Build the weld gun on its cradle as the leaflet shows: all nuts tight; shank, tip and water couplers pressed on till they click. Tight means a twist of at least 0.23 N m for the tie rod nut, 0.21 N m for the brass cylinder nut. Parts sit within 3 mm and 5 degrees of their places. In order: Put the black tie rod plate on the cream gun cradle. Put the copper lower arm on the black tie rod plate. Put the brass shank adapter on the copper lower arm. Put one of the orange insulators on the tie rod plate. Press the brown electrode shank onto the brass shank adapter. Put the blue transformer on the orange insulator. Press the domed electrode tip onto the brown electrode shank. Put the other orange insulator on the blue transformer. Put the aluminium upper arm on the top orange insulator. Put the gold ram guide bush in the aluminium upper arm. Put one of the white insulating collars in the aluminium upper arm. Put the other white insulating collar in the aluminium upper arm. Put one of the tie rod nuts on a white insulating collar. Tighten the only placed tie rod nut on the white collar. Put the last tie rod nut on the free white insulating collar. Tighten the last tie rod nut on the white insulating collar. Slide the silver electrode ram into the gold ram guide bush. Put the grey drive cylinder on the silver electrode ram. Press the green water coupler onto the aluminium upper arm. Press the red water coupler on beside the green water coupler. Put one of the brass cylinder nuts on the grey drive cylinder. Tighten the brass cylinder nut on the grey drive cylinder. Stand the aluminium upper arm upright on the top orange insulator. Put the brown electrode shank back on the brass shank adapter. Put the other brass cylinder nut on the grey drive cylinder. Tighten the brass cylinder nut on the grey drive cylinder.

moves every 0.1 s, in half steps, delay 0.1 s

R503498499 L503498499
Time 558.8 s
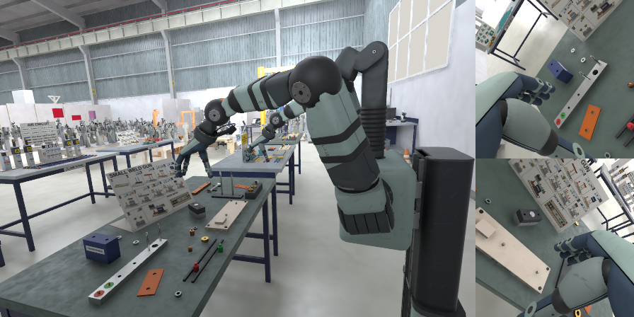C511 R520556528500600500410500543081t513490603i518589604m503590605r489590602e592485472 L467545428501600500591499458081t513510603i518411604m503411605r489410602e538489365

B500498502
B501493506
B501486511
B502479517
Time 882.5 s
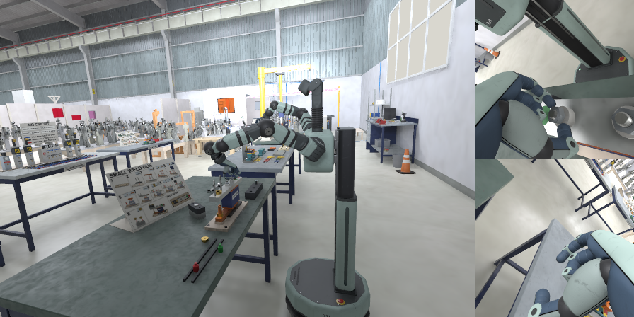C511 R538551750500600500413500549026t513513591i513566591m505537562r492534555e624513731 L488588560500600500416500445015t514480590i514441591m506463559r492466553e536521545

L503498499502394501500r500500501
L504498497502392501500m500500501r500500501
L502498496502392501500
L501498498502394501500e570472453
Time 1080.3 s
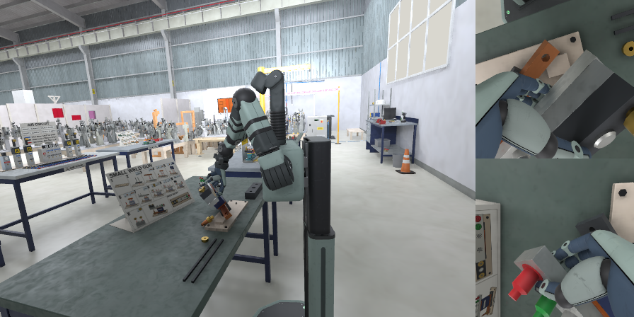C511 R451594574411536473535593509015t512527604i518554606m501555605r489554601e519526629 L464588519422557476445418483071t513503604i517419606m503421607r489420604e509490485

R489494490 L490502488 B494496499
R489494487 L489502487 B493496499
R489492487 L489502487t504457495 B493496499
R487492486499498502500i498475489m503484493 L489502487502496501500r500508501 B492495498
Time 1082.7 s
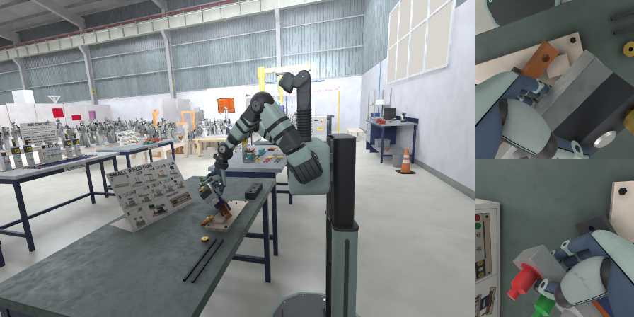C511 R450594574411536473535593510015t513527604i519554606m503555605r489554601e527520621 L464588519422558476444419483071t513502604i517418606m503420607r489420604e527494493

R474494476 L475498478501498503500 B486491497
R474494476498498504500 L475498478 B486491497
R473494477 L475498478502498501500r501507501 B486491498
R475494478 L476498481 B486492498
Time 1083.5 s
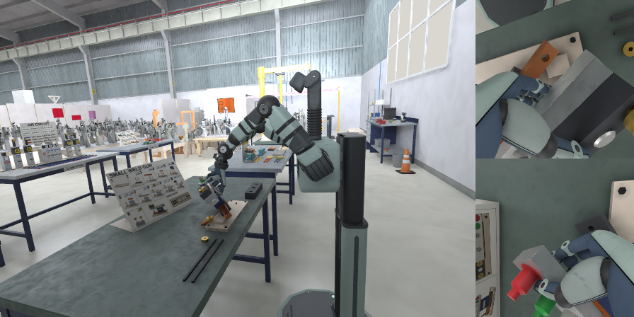C511 R450594574411537474535593509015t513527604i519554606m503555605r489554601e533522617 L464588519422558476445419483071t513502605i517418606m503420607r490420604e533497497

R478494477 L479498480 B487492497
R481494479 L482498482501498503500r500507501 B488493497
R483494480 L484498483 B489493498
R483494480498498504500 L481498484502498501500 B489494498
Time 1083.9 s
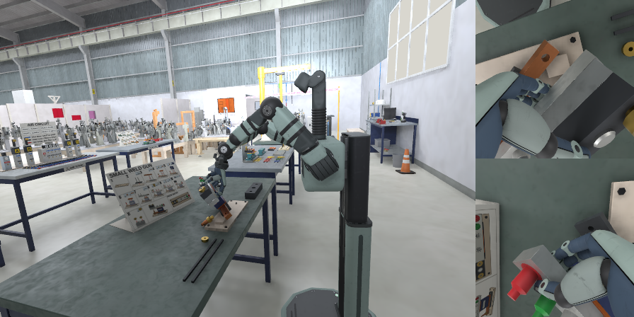C511 R450594574411537474535593510015t513527604i519554606m503555605r489554601e537524614 L464588519422557476445418483071t512502605i517418606m503420607r489419604e536499499

R483494480 L481498484 B489494498
R485494481 L483498485r500506500 B490494498
R487494482 L488498485 B491494499
R489494483 L487498486 B492495499
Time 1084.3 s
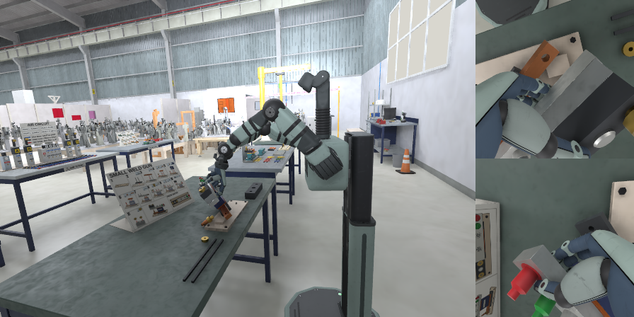C511 R450594574411536474535593510015t513527604i519554606m503555605r489554601e540526612 L464588519422558476445418483071t512502605i517418606m503420607r489419604e539501500

R490494484497498501500 L489498487502498501500r500507501 B492495498
R490494484 L491498486 B493496498
R494494486 L492496489i500514502 B494496499
R496494487 L492498489 B494496499
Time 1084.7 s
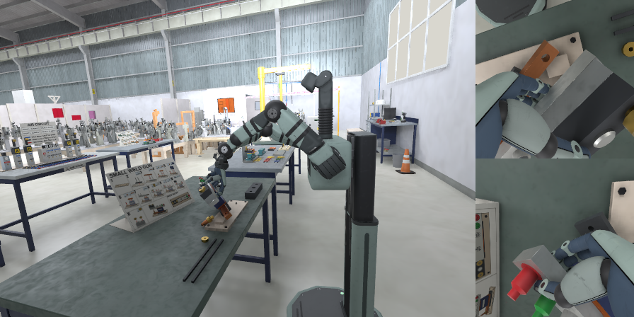C511 R450594574411536473535593509015t513527604i519554606m503555605r489554601e542528609 L464588519422558476445418483071t512502605i517418606m503420607r489419604e541502502

R496494487 L494498490r501506500 B495497499
R499494488 L497496492 B496498499
R499494488 L499498493 B496498499
R501496489 L499498493r500507501
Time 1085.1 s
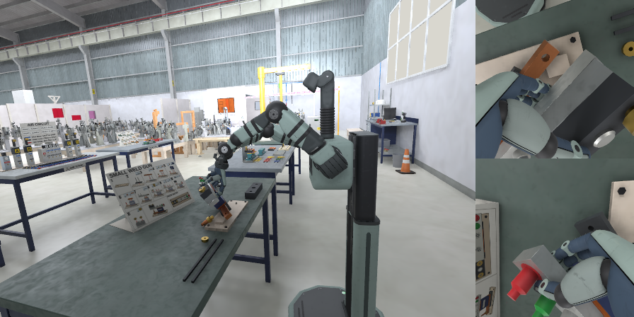C511 R450594574411536473535593509015t513527604i519554606m503555605r489554601e543529608 L464588519422558476445418483071t512502605i517418606m503420607r490419604e542503503

R505494491 B498499500
L502498496
hold
Lr500506500
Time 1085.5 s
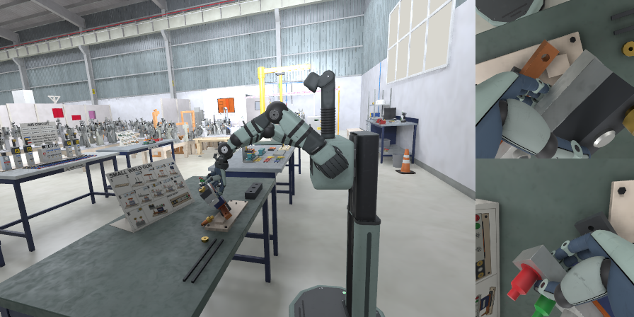C511 R450594574411536473535593509015t513527604i519554606m503555605r489554601e544530607 L464588519422558476445418483071t512502605i517418606m503420607r489419604e543503503

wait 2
R508492497499500502500 L506498497500500500500r500507501
Ri498473487m501484492r501495499
R506492497
hold
Lr500506500
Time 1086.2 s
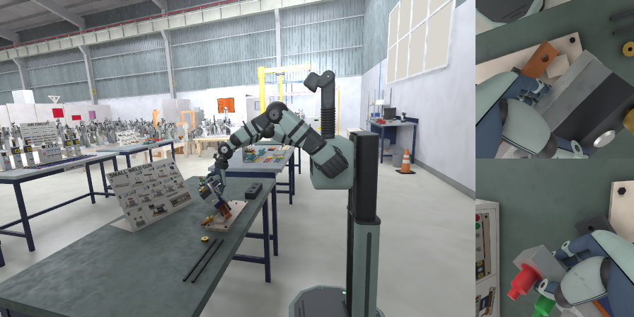C511 R450594574411537473535593509015t513527604i517554605m504555605r490554602e544529607 L464588519422558476445418484071t513502605i517418606m503420607r489419604e543503503

hold
hold
Lr501507501
hold
hold
hold
Lr500506500
hold
hold
Lr500507501
hold
hold
hold
Lr501506500
hold
hold
Lr500507501
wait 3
Lr500506500
Lt503456494
hold
R508492497 L506496497501500503500r501507500
R510490498497500505500 L510496498500500504500
R513488500498500508500 L513494500499500506500
R516488499497500510500 L516494499500500509500r500508501
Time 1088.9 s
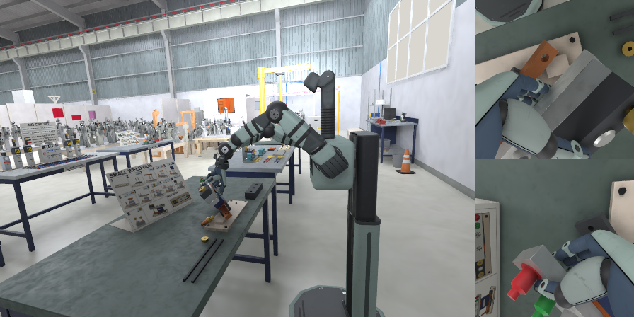C511 R451594574410535473534594509015t513527604i517554605m504555605r490554602e544529607 L465588519421556475446417484071t513502605i517418606m503420607r489419603e543503504

R518488500495502513500 L521494499499500511500
R521486502494502515500 L526492502497498514500
R523486503494500517500 L528492503496498516500r500507501
R523486503495500518500 L530492502499500515500
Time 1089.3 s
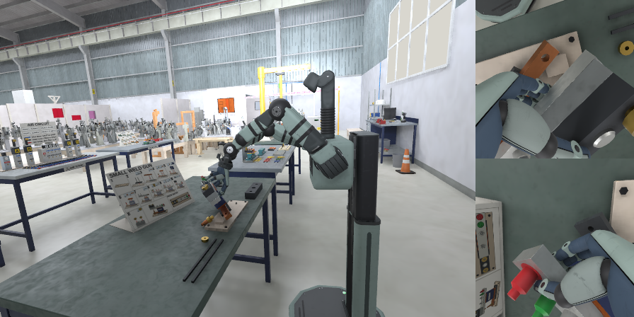C511 R453593575408527473527596507015t513527604i517554605m504555605r490554602e546528613 L467587519417549474453413486071t512502605i517418606m503420607r489419604e546500505

R523486503495500518500 L529494504499500515500
R524486501494500517500 L530496502497500514500m500517498r501506500
R524486501494500517500 L530496502497500514500
R523486503494500517500 L529496504497500514500
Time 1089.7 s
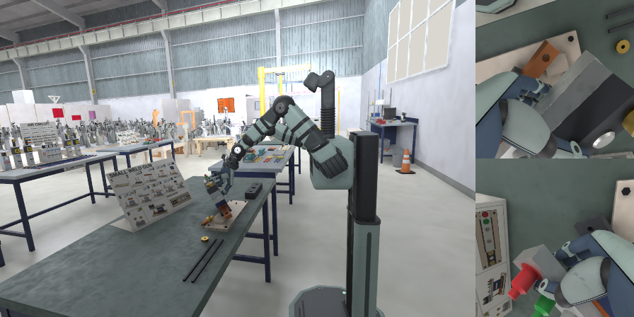C511 R456592576405516472516599504015t513527604i517554605m504555605r490554602e548528620 L471585520412538473463408488071t511502604i517418606m503420607r489419604e551498507

R521488502494500517500 L529498504498500512500r500507501
R521486502495500518500 L529498501498500512500
R522486500495500518500 L529498501498500512500t505456494
R521486502494500517500 L528498503498500512500
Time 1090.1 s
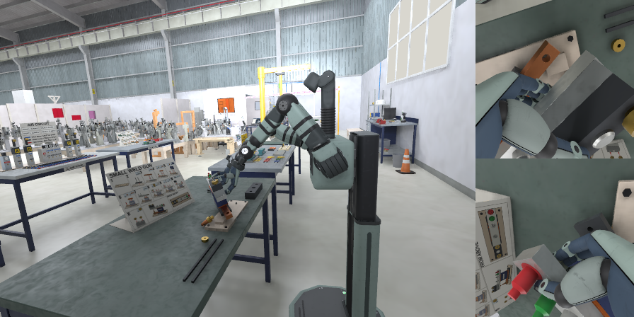C511 R460591577404505472504600502015t513527604i517554605m504555605r490554602e551528626 L476584522408528472474404491071t512502604i517418606m503420607r489419604e555496510

R520488501494500515500 L528500503497498514500r500506500e505504516
R520488501494500515500 L528500503497498514500e501504512
R520488501494500517500 L528498503498500512500e499504511
R519488503494500517500 L526498502500500513500r500507501e499504511
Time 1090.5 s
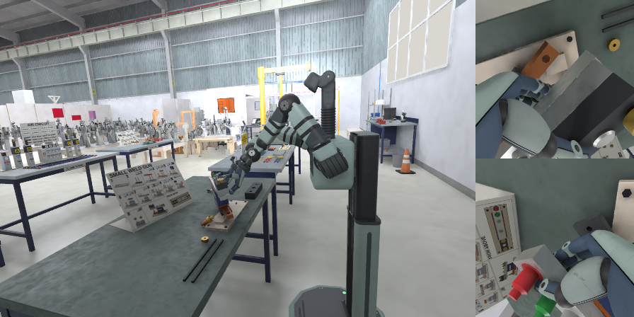C511 R464590578404494471494600498015t513527604i517554605m504555605r490555602e553530631 L481584523406516471485401494071t513502605i517417606m502420607r489419603e557496514

R519488503495500518500 L525498504500500513500e498506512
R519488503495500518500t506533482m500484493r500493498 L525498504498500512500e496508516
R517486502494500515500 L523498503498500512500r501507501e494510515
R515484501494500512500 L521498502499500511500t504457494e493508510
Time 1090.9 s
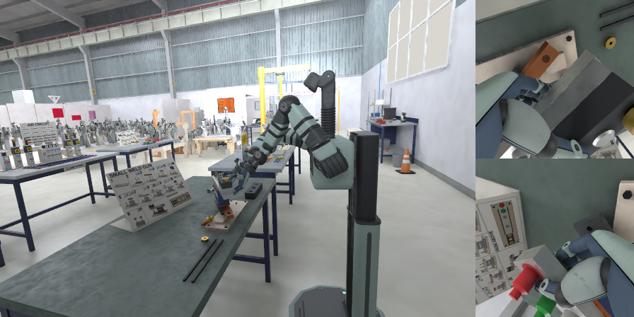C511 R467589578406483471483598496015t512528604i517554605m504555605r489555602e555533636 L485584524404505471496400497071t513501605i517417606m503419607r489419604e558497518

R511484501494502512500t506535479i500475489m501486495r501495499 L517496502499500506500e490508502
R509484500494502511500 L514496503500500504500m501519498r500507501e488506498
R507484499496500507500 L511496501e488504496
R503484499497500505500 Le492502494
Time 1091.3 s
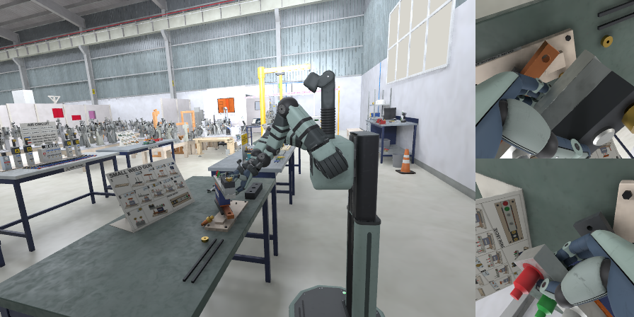C511 R469589579407477472478597494015t512529603i516556606m504557606r490556602e556535638 L487584524404499471501400499071t513500605i518416606m503419606r489418604e557499521

Lt502457494
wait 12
Lt502458494r501507501
hold
hold
hold
Lt501458494
hold
hold
hold
hold
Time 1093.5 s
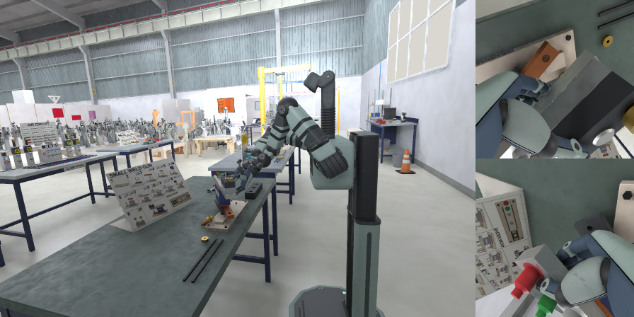C511 R469589579407477472477597494015t512529603i516556606m504557606r490557602e556535638 L487584524404499471502400498071t513500605i518416606m503418607r490418604e557499521

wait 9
Lr500507501
hold
L507494499
R504482497 L507492499e485500485
R504480497 Lr500506501e480502478
R502478496 L507490499
R501478498 L507488499e485500481
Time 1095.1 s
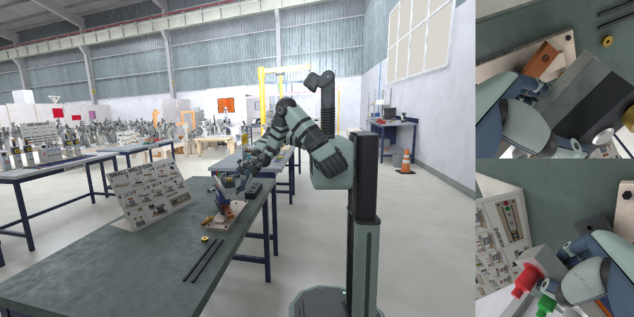C511 R469589579407477472477597495015t512530603i516557606m504557606r490557603e556535638 L487584524404499471502400498071t513499605i518415605m503418607r490417604e555499519

R503476499 L507486499e481502476
R504478500 Li499518503m500522498e486500479
R509478500497504505500 L507488499500504500500
R513478500497506505500 L505488498500506500500
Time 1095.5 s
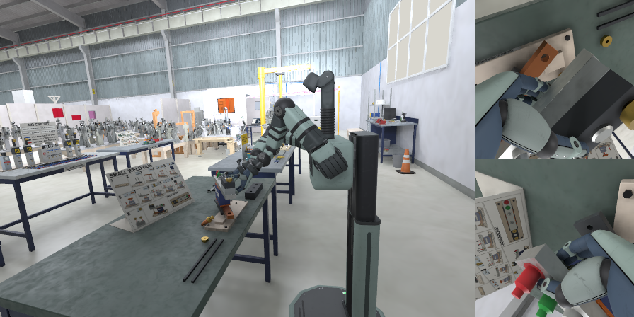C511 R469588579407477472478597495015t512530603i516557606m504558606r490558603e556534638 L487583524404499471501400498071t513497605i517413605m503416606r489415604e554499516

R513480500495508504500 L504488497503508499500i500518504
R516482499495510504500 L502488496501510498500i500519504m501524498
R519482498495514504500 L503488495501512498500t500462494i500520504
R521482498496514503500 L502488492501512498500i500520504
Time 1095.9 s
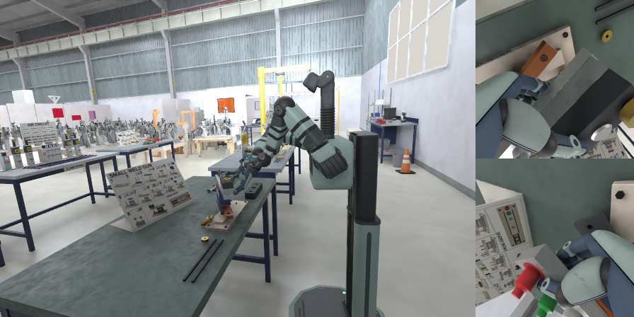C511 R472588579405477478478597496015t512530603i516557606m504558606r490558603e556533638 L486583524403500478501400499071t514496605i517410604m503415606r489414604e553498514

R522482496498514504500 L502490492500512500500t502460493i499529504m501519498r501503500
R522482496497514505500 L502490492500514500500
R521482495495514504500 L500490491501514498500
R521484495496514503500 L499490493501514498500t501462493m501521498r500506501
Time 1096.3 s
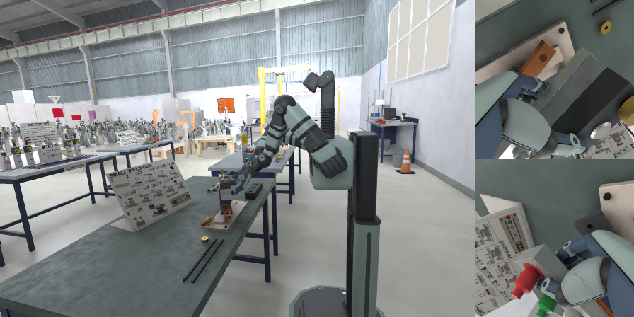C511 R476588580403478488478598498015t511530603i516557606m504558606r490558603e554532635 L485583523401500487501400498070t514495606i517410604m503413606r489413603e552497508

R522484493498514504500 L499490493499512497500r500505501
R522484491497514505500 L500490491499512497500
R522484491497514505500e480522478 L500490491500514500500r501505501
R521484490497512505500e480540487 L502488492500512500500
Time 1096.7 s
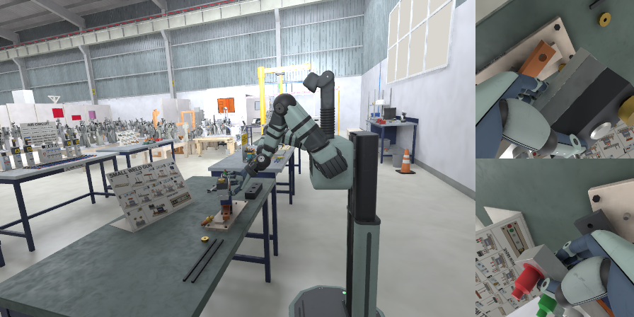C511 R479588579402479498479598500015t512530603i516557606m504558606r490558603e551533630 L483583522400501497499400498070t514494606i517411604m503413605r489413603e551496501

R520484492497510505500e480550492 L501488494498510499500
R517484493497508505500e484564501 L500488496498508499500m501521499
R512484495499506506500e488572505 L502490496501506498500
R511484497499504506500e497554505 L505488498500504500500
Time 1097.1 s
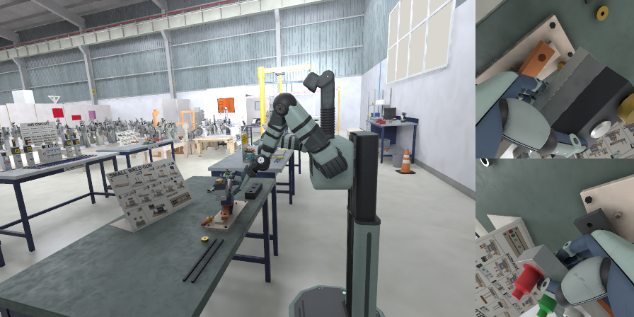C511 R482588579402480505480598501015t511530603i516557606m504558606r490558603e547543628 L482583521400501503499400499070t514494606i516410603m502413605r489413603e550496495

Re500522504
hold
R506484497
Lt501462492
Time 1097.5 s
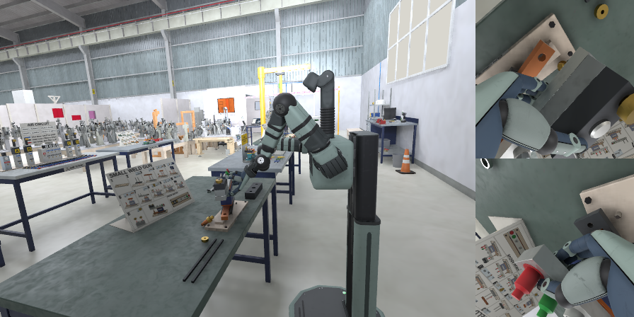C511 R482588578402480505480598501015t511530603i516557606m504558606r490558603e546550628 L482583521400501505499400499070t514494606i516410603m502413605r489412603e550496494

R508484497
hold
hold
hold
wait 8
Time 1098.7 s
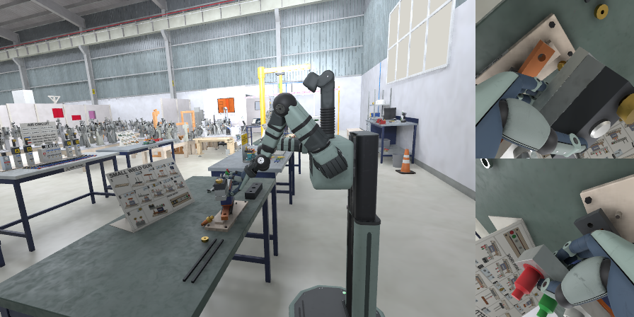C511 R482588578402480505480598501015t511530603i516557606m504558606r490558603e546550628 L482583521400501505499400499070t514494606i516410603m502413605r489412603e550496494

hold
hold
hold
hold
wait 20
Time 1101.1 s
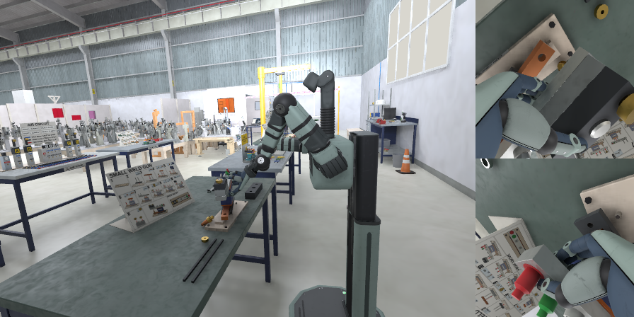C511 R482588578402480505480598501015t511530603i516557606m504558606r490558603e546550628 L482583521400501505499400499070t514494606i516410603m502413605r489412603e550496494

hold
hold
hold
hold
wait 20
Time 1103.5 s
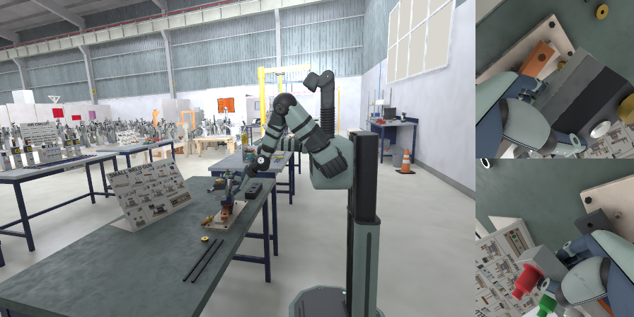C511 R482588578402480505480598501015t511530603i516557606m504558606r490558603e546550628 L482583521400501505499400499070t514494606i516410603m502413605r489412603e550496494

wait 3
L505490498
R505484498 B499501499
R502484496 L503488499 B498502497
R499484497 L501488498 B497503496
R497484496499498506500 L501490498500498500500 B495504495
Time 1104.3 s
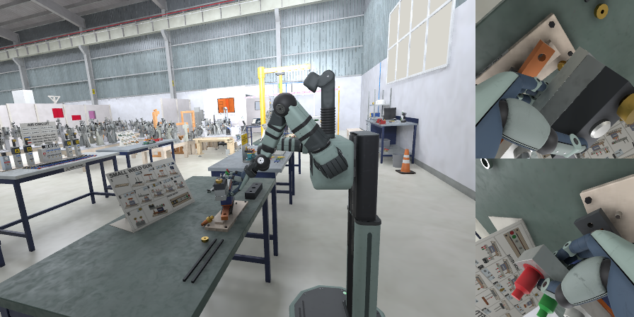C511 R482588579402480506480598501015t511530603i516557606m504558606r490558603e547550628 L482583521400501505499400499070t514494606i516410603m502413605r489412603e550496494

R495484497 L498490499 B494505493
R493484496497496505500 L498488499498496499500 B493506492
R488484496 L496490498 B493507491
R488484498499496506500 L496490500500496500500 B492508490
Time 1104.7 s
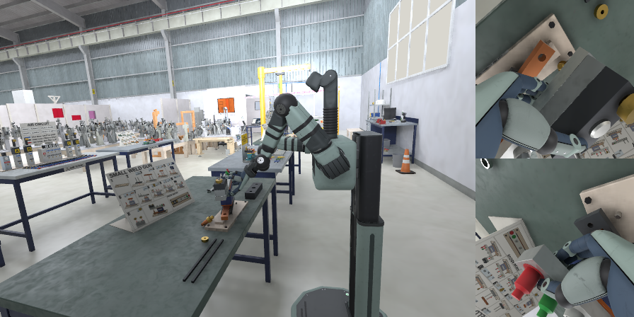C511 R482588579402480505480598501015t511530603i516557606m504558606r490558603e552550629 L482583521400502505498400499070t514494606i516410603m502413605r489412603e550496493

R487484495499496506500 L495490497500496500500 B491509489
R485482494497496505500 L495490497500496500500 B490509489
R482482495497496505500 L493490496500496500500 B489510488
R480484494499494506500 L490488497500494500500 B489510487
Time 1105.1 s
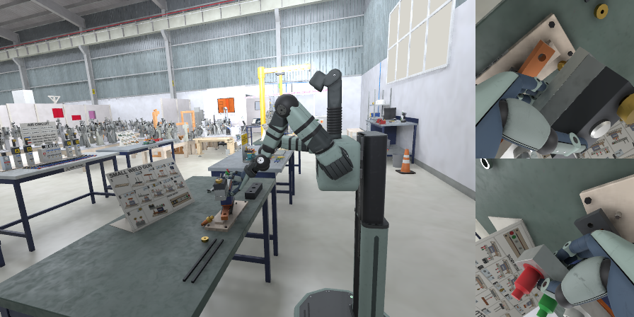C511 R482588579402480506480598501015t511530603i516557606m504558606r490558603e560549629 L482583521400501505499400499070t514494606i516410603m502413605r489412603e551497492

R480484494499494506500 L490488497500494500500 B489511486
R478484495497494505500 L490488497500494500500 B488511486
R478484495497494505500 L490488497500496500500 B488511486
R479482493497494505500 L491488495500496500500 B488511486
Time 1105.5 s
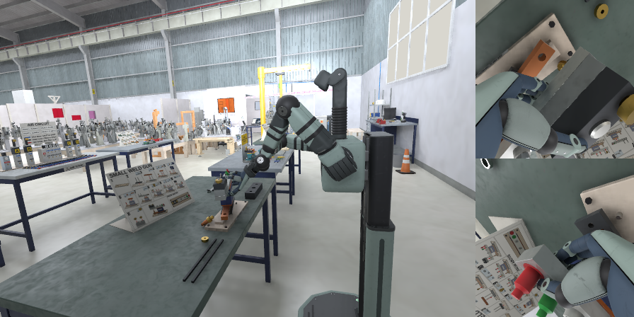C511 R482588579402480505480598501015t511530603i516557606m504558606r490558603e568547627 L482583521400502505498400499070t514494606i516410603m503413605r489412603e552498491

R479482493497496505500 L490488497500494500500e488512498 B488511486
R479482493497496505500 L490488497500494500500 B488511486
R479482493497494505500 L493488496500496500500 B489511486
R480482494499494506500 L493488496500496500500 B489511486
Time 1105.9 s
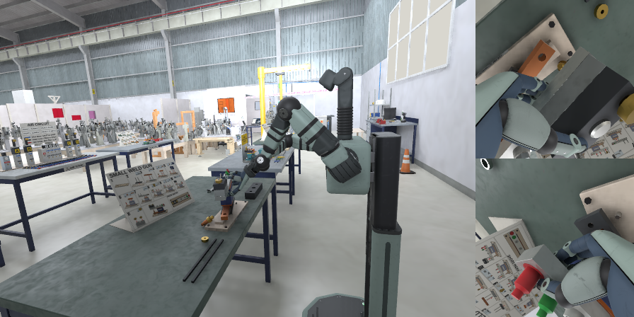C511 R482588579402480506480598501015t512530603i516557606m504558606r490558603e576547622 L482583521400502505498400499070t514494606i516410603m503413605r489412603e553500489

R480484494498494508500 L492488498500494500500 B489510487
R482482495496496507500 L495488497 B490509488
R485482494497496505500 L496488498500496500500 B491509489
R485482494497496505500 L496488498500496500500 B491508490
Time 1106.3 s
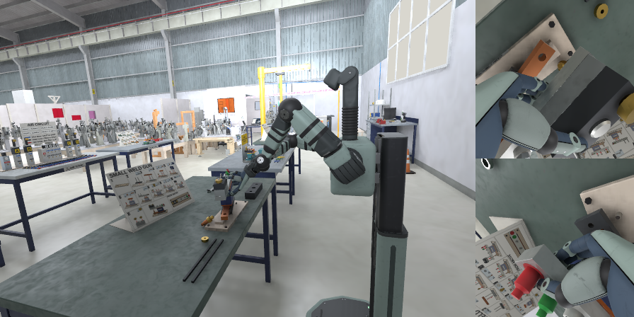C511 R482588579402479506479598502015t512530603i516557606m504558606r490558603e582547618 L482583521400502505498400499070t515493606i517410603m503412605r489412603e554501487

R488482494496496507500 L497488496 B492507491
R490482493496496507500 L499488497500498500500 B493506492
R492482494 L499488497502496501500 B495505493
R494482495497498505500 L501488498 B496505494
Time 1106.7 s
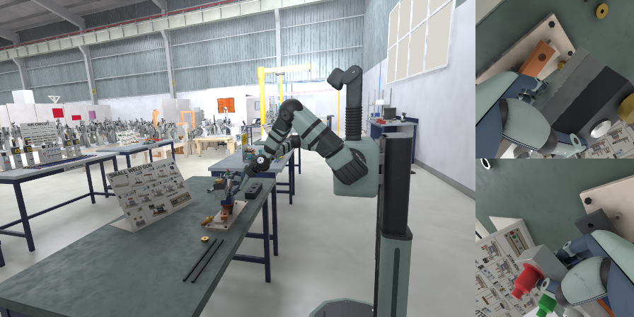C511 R483588579402479506479598502015t512530603i516557606m504558606r490558603e586547614 L482583521400502505498400499070t515494606i517410603m503413605r489412603e555502487

R496482495 L503488499 B496504496
L505488498500500500500 B497502497
R504480493
hold
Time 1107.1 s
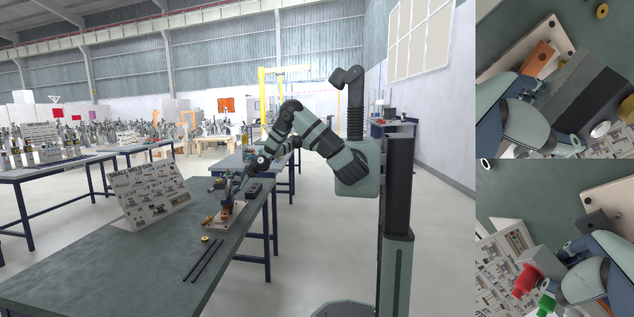C511 R483588579402479506479598502015t512530603i516557606m504558606r490558603e588547612 L482583521400501505498400499070t514493606i517410603m503413605r490412602e555502486

L505488498
hold
hold
hold
R506486497499500502500 L508494497
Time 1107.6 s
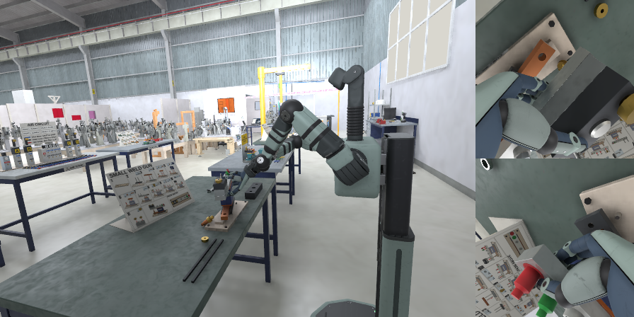C511 R483588579402479506479598502015t512530603i516557606m504558606r490558603e588547612 L482583521400501505499400499070t515493606i517410603m503412605r490412602e555502486

hold
L508494497500500500500
L506494497t502462492
R504486497
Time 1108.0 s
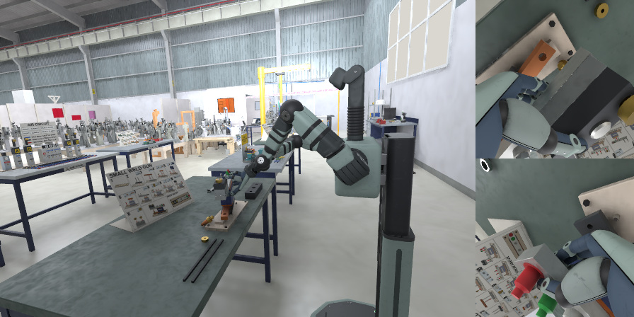C511 R483588579402481506481598502015t512530603i516557606m504558606r490558603e588547612 L482583522400501505499400499070t514494606i517410604m503413605r490412603e555503487

hold
hold
Lr500505501
Lm501520499
hold
hold
hold
Li500528504
hold
hold
hold
Lm500520499
hold
hold
hold
Lt503461492m501520499
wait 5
